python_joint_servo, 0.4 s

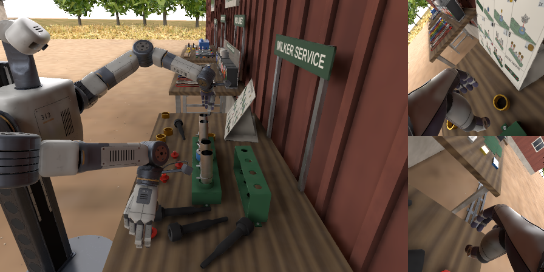R joints 106 28 -117 96 -96 102 -40, 540 -217 100, -11 -2 -99, 19 -98 0, 36, tips 15 21 125, 24 72 126, 6 72 125, -10 40 66, -22 39 59. L joints -46 129 25 78 87 -83 109, 552 570 187, -2 0 -100, 8 -100 0, 68, tips 15 -5 124, 21 -88 125, 4 -88 126, -12 -88 121, -27 -88 109. Torso joints 589. Base. Camera 797 -680 641, -20 88 -43, 97 22 1
right.servo_j([1.843, 0.496, -2.043, 1.676, -1.674, 1.788, -0.691])
right.gripper.move(0.036)
right.move_thumb(0.015, 0.021, 0.125)
right.move_index(0.024, 0.072, 0.126)
right.move_middle(0.006, 0.072, 0.125)
right.move_ring(-0.010, 0.040, 0.066)
right.move_little(-0.022, 0.039, 0.059)
left.servo_j([-0.795, 2.259, 0.442, 1.363, 1.513, -1.444, 1.898])
left.gripper.move(0.068)
left.move_thumb(0.015, -0.005, 0.124)
left.move_index(0.021, -0.088, 0.125)
left.move_middle(0.004, -0.088, 0.126)
left.move_ring(-0.012, -0.088, 0.121)
left.move_little(-0.027, -0.088, 0.109)
torso.move(0.589)
base.move(0.000, 0.000, 0.000)

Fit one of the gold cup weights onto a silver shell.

right.servo_j([1.843, 0.495, -2.043, 1.676, -1.674, 1.789, -0.690])
right.move_thumb(0.015, 0.021, 0.124)
right.move_little(-0.021, 0.039, 0.059)
left.servo_j([-0.708, 2.095, 0.388, 1.525, 1.310, -1.181, 1.605])
left.move_middle(0.004, -0.089, 0.126)
left.move_little(-0.028, -0.091, 0.109)
